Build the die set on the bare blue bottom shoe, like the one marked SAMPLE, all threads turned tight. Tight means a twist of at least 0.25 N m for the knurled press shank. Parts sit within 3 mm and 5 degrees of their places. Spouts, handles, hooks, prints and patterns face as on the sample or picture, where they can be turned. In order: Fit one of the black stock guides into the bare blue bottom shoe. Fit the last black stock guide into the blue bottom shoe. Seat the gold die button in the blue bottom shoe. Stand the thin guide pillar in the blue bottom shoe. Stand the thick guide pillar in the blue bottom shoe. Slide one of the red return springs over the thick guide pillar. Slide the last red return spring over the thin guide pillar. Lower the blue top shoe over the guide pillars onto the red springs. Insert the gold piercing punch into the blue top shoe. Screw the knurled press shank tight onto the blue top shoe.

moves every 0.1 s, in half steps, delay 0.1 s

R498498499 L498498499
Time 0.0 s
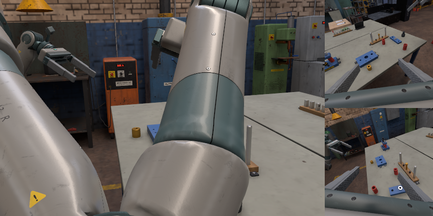C514 R512524406489542590592539492128e492545281 L424538519580554474469499405128e323570523

B500503498
B498512494
B497525488
B495537482
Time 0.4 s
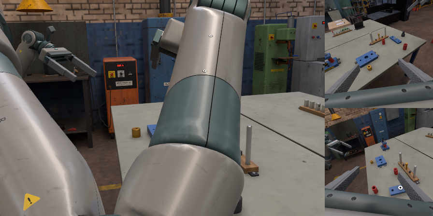C514 R511524406490542590592539492128e490545282 L425537520580554473468499405128e323570525

B494548476
B493556472
B493562469
B492565467
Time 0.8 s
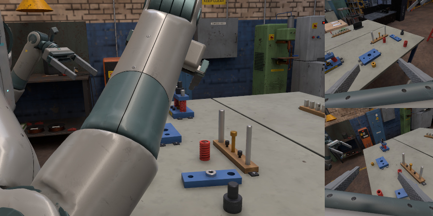C514 R499524415497542591591539485128e473545291 L421537535578554467462499408128e321571544

B492567466
B493565467
B494561469
B494555472
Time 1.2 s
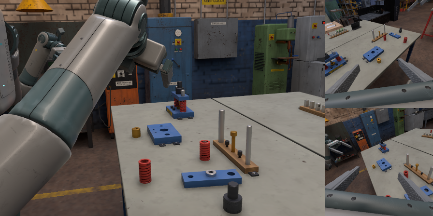C514 R485524427506542590589539476128e447545306 L419538554574553460453499412128e320570573

B494547476
B495537481
B496525487
B498512493
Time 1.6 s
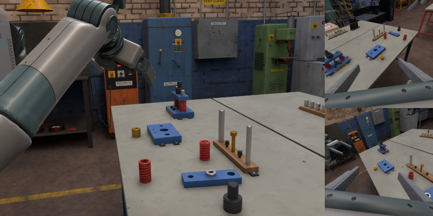C514 R477524436512542590587539470128e429545319 L419538567571553455447498415128e322570594

hold
hold
hold
hold
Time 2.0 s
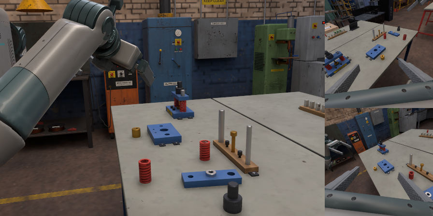C514 R477524435512542590587539470128e426545321 L420537567571554454447499415128e323570597

hold
hold
hold
hold
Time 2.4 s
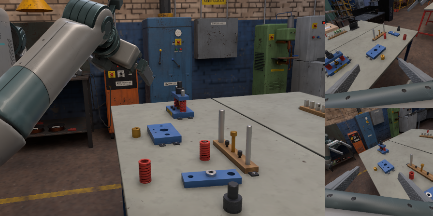C514 R476524436512542590587539470128e426545321 L420538568571554454447499415128e323570597

L520498496502498501460
L546498493501496503460
L583502485503494504460
L609510478504492506460
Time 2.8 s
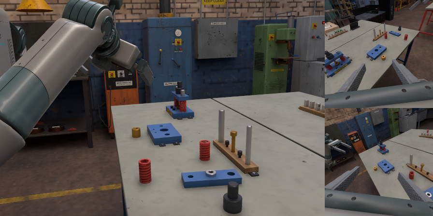C514 R476524436512542590587539470128e426545321 L424538567571555455448498415088e324569599

L621516466507488508460
L622518460506486510468
L616518455507486508500
L608518453505488507500e621454539
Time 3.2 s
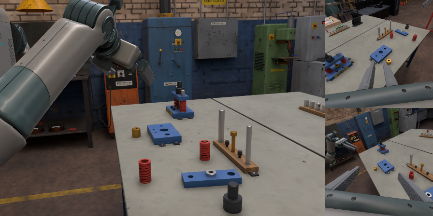C514 R477524436512542590587539470128e426545321 L445540561570560462453499412025e338559611

L603518450505488507500e637480516
L600520447503488508500
L601520440503488508500
L604522433505488509500
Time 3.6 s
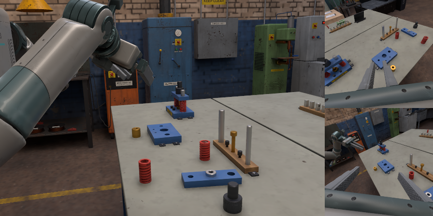C514 R476524436512542590587539470128e426545321 L463544553569565468459499409025e359553615

L606524425505486509500
L608526417506486510500
L605526413505486509500
L602526410504486511500
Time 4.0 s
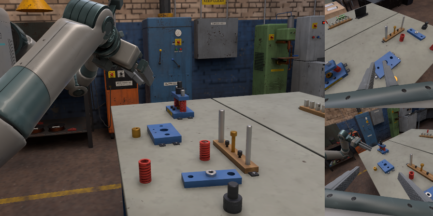C514 R476524436512542590587539470128e426545321 L481549541568569475467499406025e388558606

L597528407504486511500
L593528405504486511500
L591530402504488511500e610482412
L589532401504488511500e602470419
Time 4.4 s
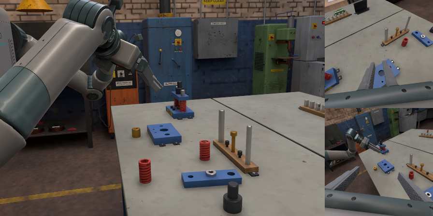C514 R476524436512542590587539470128e426545321 L498554526564574482474499403025e411560589

L585532399504486511500e596456427
L583534398504486511500e593458419
L582534397502486510500e589450419
L580538397502486510500e580460406
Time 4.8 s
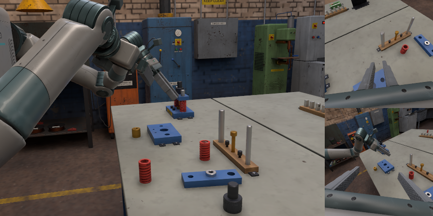C514 R476524436512542590587539470128e426545321 L513560509560579489482500402025e429554576

L577538398502488510500e573464398
L577542398501488512500e569458396
L580546406501488512500e561460394
L585552422499488511500
